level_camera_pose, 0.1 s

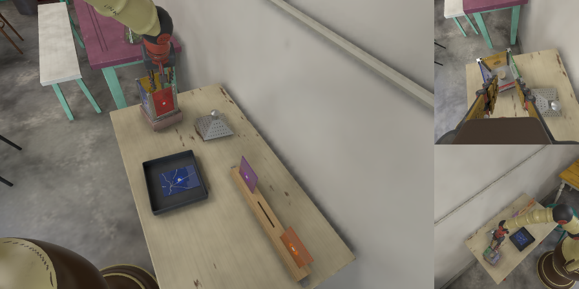R -176 493 668, -15 88 44, 95 1 31, 42. Camera 724, 4 79 61, 100 -5 0
R456623417485588544595501531042

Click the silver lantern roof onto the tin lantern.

R469627414495588548600500510066
